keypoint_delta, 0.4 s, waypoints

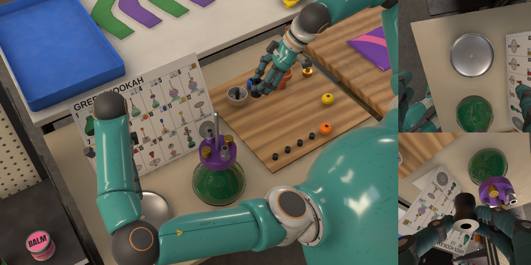R 112 894 925, -53 85 -2, 3 0 -100, 24, tips 0 -20 146, 12 21 147, -12 20 146. L -228 958 690, -1 100 0, -31 0 95, 126, tips 0 75 145, 12 -74 147, -12 -74 147. Base. Camera 1231, -4 76 65, 100 5 0

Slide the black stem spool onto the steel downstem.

R383438376521502525501502558t500513496i500489496m500489496 L500499500500501500500501500 B500500500
